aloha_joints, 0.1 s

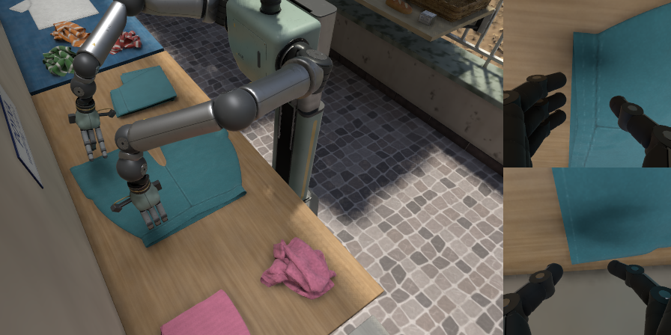R joints 107 22 -125 71 -57 12 53, 716 -198 969, 27 0 -96, 0 100 1, 47, tips 0 -35 145, 23 102 130, 0 30 146, -23 102 130. L joints 108 21 -127 70 -66 26 -131, 649 214 961, -1 0 -100, 0 -100 0, 46, tips 0 33 145, 23 -30 147, 0 -30 147, -23 -30 147. Torso joints 758. Base. Camera 712 879 1898, -35 -53 -77, -83 56 -1
[1.878, 0.366, -2.216, 1.224, -1.159, 0.447, -2.282, 0.36, 0.000, 0.033, 0.145, 0.023, -0.030, 0.147, 0.000, -0.030, 0.147, -0.023, -0.030, 0.147, 1.865, 0.381, -2.177, 1.248, -0.998, 0.201, 0.923, 0.37, 0.000, -0.035, 0.145, 0.023, 0.102, 0.130, 0.000, 0.030, 0.146, -0.023, 0.102, 0.130, 0.758, 0.000, 0.000, 0.000]

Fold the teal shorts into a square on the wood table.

[1.826, 0.316, -2.238, 1.120, -1.130, 0.465, -2.312, 0.36, 0.000, 0.032, 0.145, 0.023, -0.031, 0.147, 0.000, -0.031, 0.147, -0.023, -0.031, 0.147, 1.802, 0.334, -2.192, 1.131, -0.944, 0.189, 0.884, 0.36, 0.000, -0.032, 0.145, 0.023, 0.103, 0.129, 0.000, 0.030, 0.147, -0.023, 0.103, 0.129, 0.758, 0.000, 0.000, 0.000]
